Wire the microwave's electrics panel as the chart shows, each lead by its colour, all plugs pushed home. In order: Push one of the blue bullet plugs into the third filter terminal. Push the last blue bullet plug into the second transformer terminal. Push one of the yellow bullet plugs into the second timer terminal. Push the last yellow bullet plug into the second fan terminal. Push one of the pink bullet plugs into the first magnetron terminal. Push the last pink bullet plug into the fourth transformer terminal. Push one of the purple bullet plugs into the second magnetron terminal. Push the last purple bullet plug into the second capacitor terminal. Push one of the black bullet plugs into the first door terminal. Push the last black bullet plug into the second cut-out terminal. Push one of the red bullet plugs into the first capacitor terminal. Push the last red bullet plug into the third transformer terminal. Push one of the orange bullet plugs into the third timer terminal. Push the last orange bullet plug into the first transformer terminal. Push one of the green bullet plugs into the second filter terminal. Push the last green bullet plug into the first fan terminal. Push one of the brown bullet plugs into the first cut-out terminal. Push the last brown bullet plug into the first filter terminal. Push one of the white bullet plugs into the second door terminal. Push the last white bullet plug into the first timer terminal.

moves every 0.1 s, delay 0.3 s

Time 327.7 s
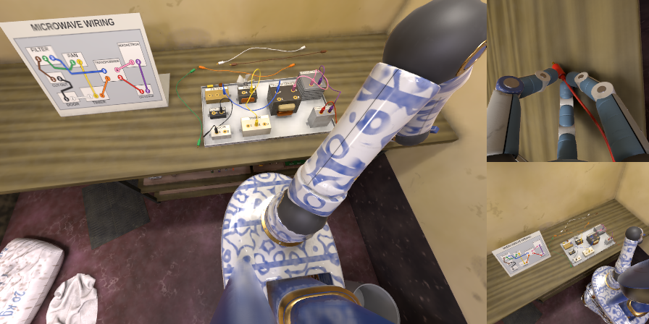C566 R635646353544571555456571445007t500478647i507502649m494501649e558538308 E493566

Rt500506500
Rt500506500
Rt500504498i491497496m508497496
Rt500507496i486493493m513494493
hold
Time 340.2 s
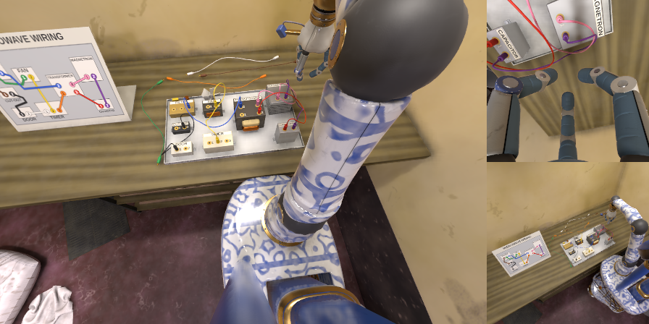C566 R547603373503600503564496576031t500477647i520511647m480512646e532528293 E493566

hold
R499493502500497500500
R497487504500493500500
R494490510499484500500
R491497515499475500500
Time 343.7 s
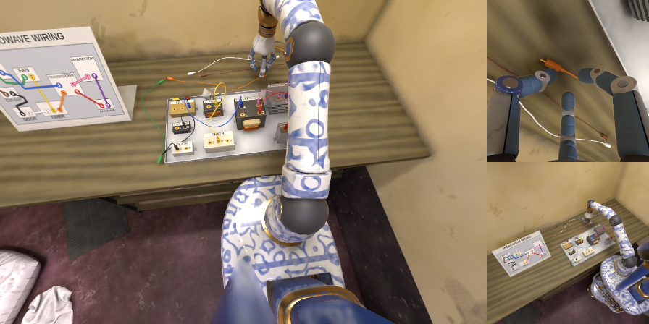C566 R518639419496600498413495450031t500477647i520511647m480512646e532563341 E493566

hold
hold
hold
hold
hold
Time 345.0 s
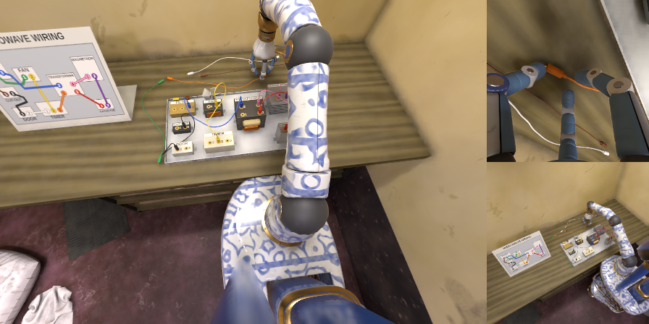C566 R518644419496600497417495445035t500461647i516509647m484510646e533566342 E493566

hold
Rt500500499
Ri493496501m507496501
hold
Rt500500501i493496500m507496500
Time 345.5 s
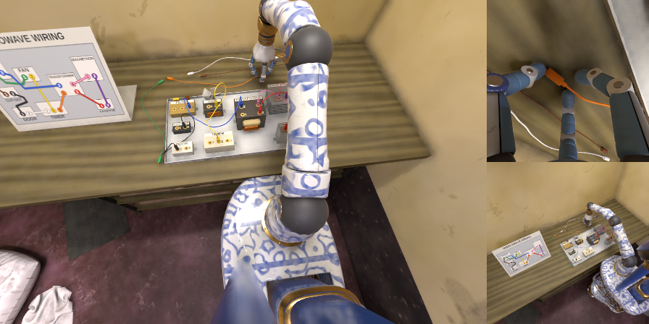C566 R518646420497600498417496445036t500461647i516509647m484510646e533566343 E493566

Rt500501502i495497499m505497499
hold
Rt500502502
Rm501499500
Rt500501500
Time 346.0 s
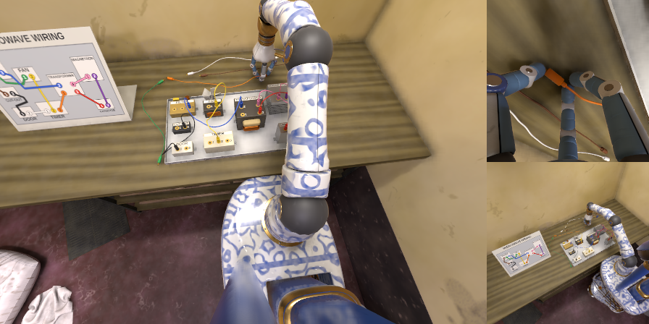C566 R518646420497600498417496445024t500461646i509505647m491505647e533566343 E493566

Rt500501499
Rt500500498
Rt500500497
Rt500499498
Rt500500499
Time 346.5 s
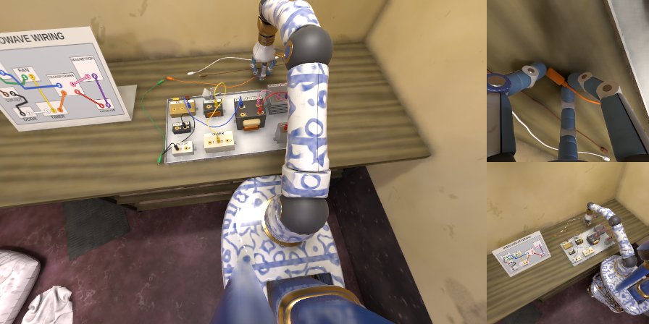C566 R518646420497600498417496445022t500461647i508504647m492505647e533566343 E493566

R500501500t500501501
R500501500501500498500t500502503
R499500499504500494500t500503504
R498500498507500489500
R497501498510500484500
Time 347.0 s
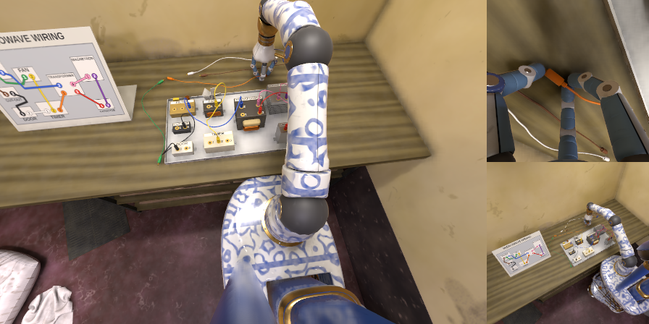C566 R518647420497600498417496445022t500461645i508504647m492504647e533566343 E493566

R496500498514500479500t500500499
R496501497516500476500t500498498i499500500m501500500
R497501497516500475500i499500500
R497502498516500475500
R497502498515500477500i500501500
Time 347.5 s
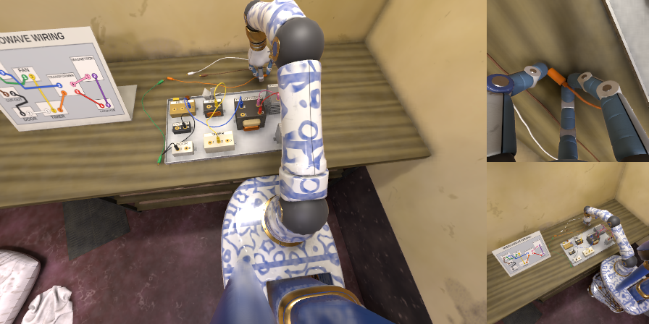C566 R518646419519597513419523446020t500463648i507504647m493504647e523558337 E493566

R497501499513500481500i500502501m499501501
R499500500509500486500i501503501m498502501
R499500500
Ri500499500m500500499
Ri501499499m501500499
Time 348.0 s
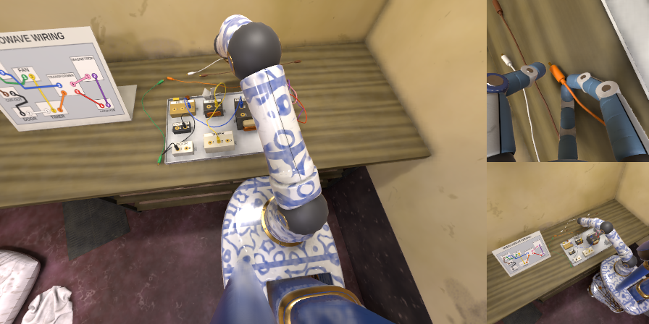C566 R518646419554576536437565458020t500461647i506504646m494503647e503557329 E493566

Ri501498499m502499499
Ri500499500m501500500
Ri499500500
Rt500503500i498500500m502499500
Rt500505500i495498500m504498500
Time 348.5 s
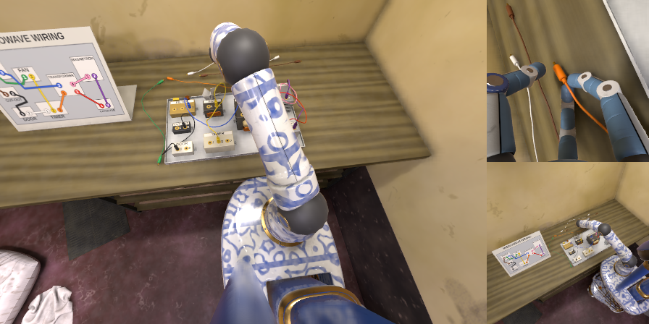C566 R517646419559571539441570461021t500461647i508504646m493504646e499559328 E493566

Rt500505500m505497500
Rt500505500i494498500m505497500
Rt500505500i494498499m506497499
Rt500505500
Rt500505500
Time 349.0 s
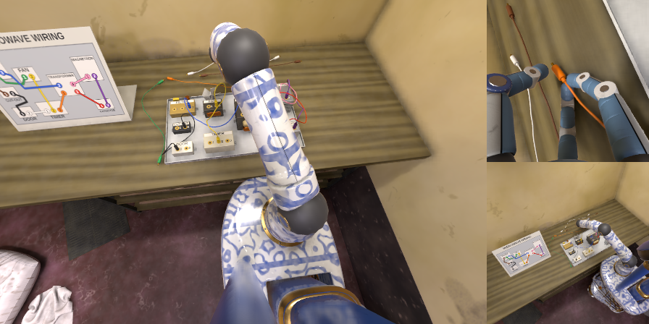C566 R517646419559571539441570461017t500465647i506502648m494503648e499559328 E493566

Rt500505500
Rt500505500
Rt500505500
Rt500505500
Rt500506500
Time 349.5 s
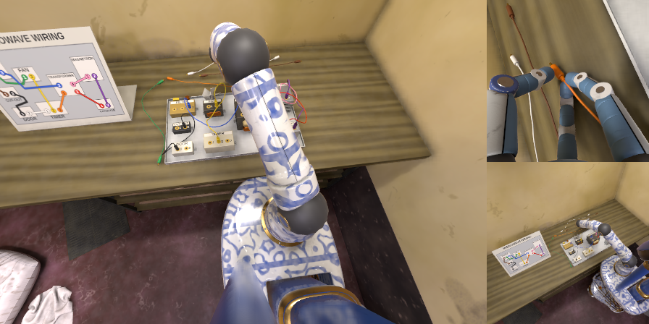C566 R517646419559571539441570461010t500473647i506501649m494501649e499559328 E493566

Rt500506500
Rt500506500
Rt500506500
Rt500506500
Rt500506500
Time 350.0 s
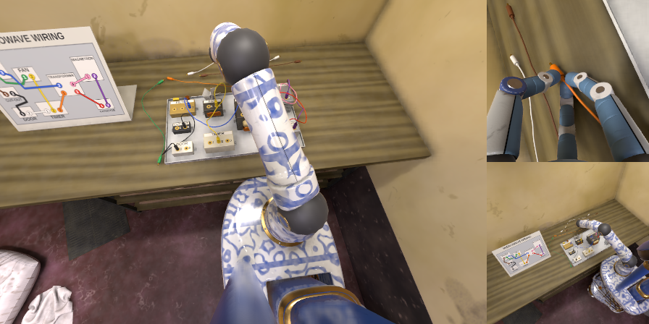C566 R517646419559571539441570461005t500482647i506501649m494501649e499559328 E493566

Rt500504498i490496495m510496495
Rt500507496i486494492m513494492
R500498500
R500489500
R500478500501500500500
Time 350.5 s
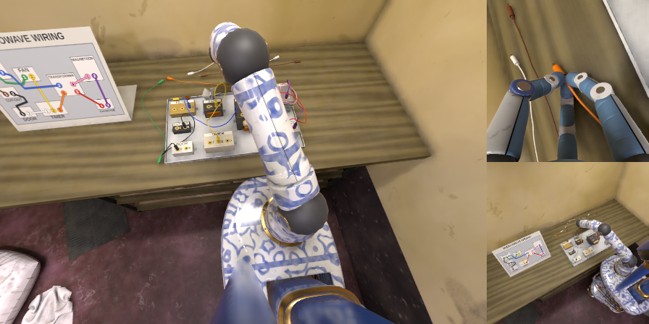C566 R517646419559571539441571461001t500487648i506502649m494502649e499559328 E493566

R500463499502500502500
R498450498503500505500
R497441496506500510500
R496438495508500513500
R496437494508500515500
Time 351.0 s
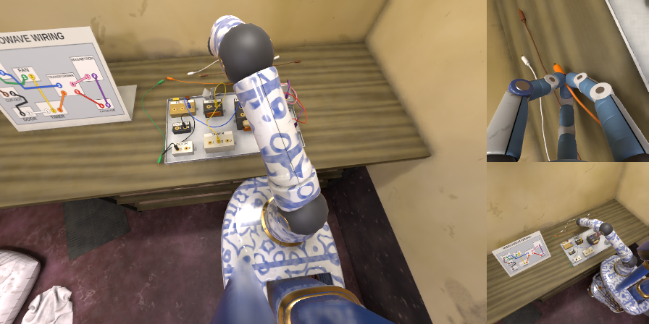C566 R517637419558571540440570462000t500488646i506501649m495501649e501554325 E493566

R495437493508500515500
R495437494509500516500
R495438494509500516500
R496437494508501516500
R495439494507500516500
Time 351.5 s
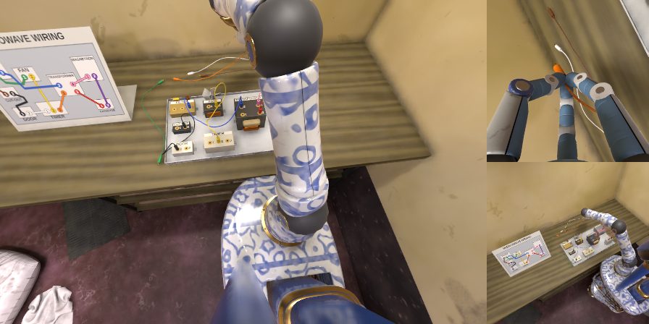C566 R515605416541576550425559470000t500488646i506501649m495501649e513538310 E493566

R495439494507500516500
R495438494508500517500
R495438494508500517500
R496437495507500517500
R496439495507500516500
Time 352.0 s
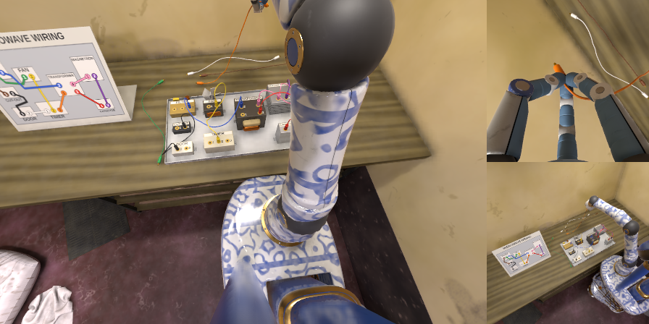C566 R511573413518577561411539478000t500488646i506501649m495501649e523530297 E493566

R494440493507500517500
R487444486505500518500
R479452479502500518500
R468470470497500516500
R460487462494501513500
